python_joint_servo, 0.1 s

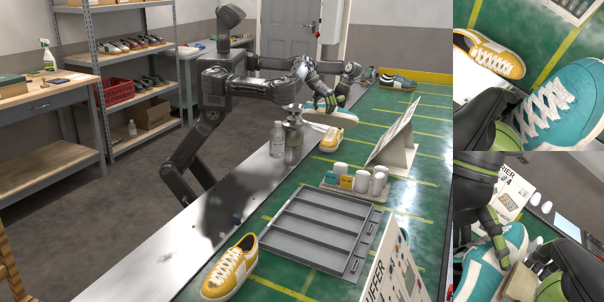R joints 90 19 -81 105 55 -100 96, 497 -17 286, 1 6 -100, 97 -25 -1, 49, tips 16 15 124, 21 80 125, 4 79 125, -12 73 121, -28 76 109. L joints 84 14 -74 50 98 -107 98, 526 50 246, -56 -64 -52, -16 -54 83, 75, tips 15 -1 124, 21 -92 125, 4 -90 125, -12 -90 122, -28 -87 109. Torso joints 427. Base. Camera 530 -1665 837, -26 87 -43, 96 28 -1
right.servo_j([1.576, 0.339, -1.421, 1.835, 0.965, -1.745, 1.672])
right.gripper.move(0.049)
right.move_thumb(0.016, 0.015, 0.124)
right.move_index(0.021, 0.080, 0.125)
right.move_middle(0.004, 0.079, 0.125)
right.move_ring(-0.012, 0.073, 0.121)
right.move_little(-0.028, 0.076, 0.109)
left.servo_j([1.466, 0.242, -1.290, 0.879, 1.709, -1.870, 1.706])
left.gripper.move(0.075)
left.move_thumb(0.015, -0.001, 0.124)
left.move_index(0.021, -0.092, 0.125)
left.move_middle(0.004, -0.090, 0.125)
left.move_ring(-0.012, -0.090, 0.122)
left.move_little(-0.028, -0.087, 0.109)
torso.move(0.427)
base.move(0.000, 0.000, 0.000)

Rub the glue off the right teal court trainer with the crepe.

right.servo_j([1.571, 0.343, -1.425, 1.841, 0.958, -1.741, 1.675])
right.gripper.move(0.034)
right.move_thumb(0.017, 0.039, 0.119)
right.move_index(0.020, 0.066, 0.123)
right.move_middle(0.004, 0.069, 0.122)
right.move_ring(-0.012, 0.072, 0.121)
right.move_little(-0.027, 0.076, 0.109)
left.servo_j([1.467, 0.243, -1.290, 0.881, 1.710, -1.870, 1.706])
left.gripper.move(0.060)
left.move_thumb(0.015, -0.047, 0.116)
left.move_index(0.021, -0.066, 0.124)
left.move_middle(0.004, -0.076, 0.123)
left.move_ring(-0.012, -0.083, 0.121)
left.move_little(-0.028, -0.085, 0.110)
